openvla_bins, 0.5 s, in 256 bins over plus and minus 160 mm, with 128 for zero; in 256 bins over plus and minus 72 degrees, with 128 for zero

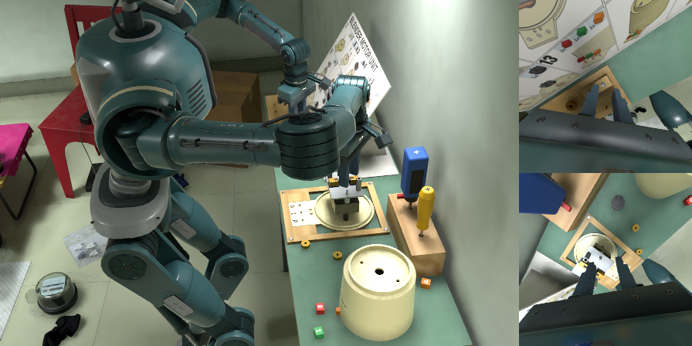R 192 5 1202, 8 77 63, -56 56 -61, 36. L 108 -152 1573, 7 77 63, -66 51 -55, 25. Base. Camera 1734, -7 -77 -63

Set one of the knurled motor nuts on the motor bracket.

117 196 129 133 178 169 83 128 128 128 128 128 128 57 128 128 128
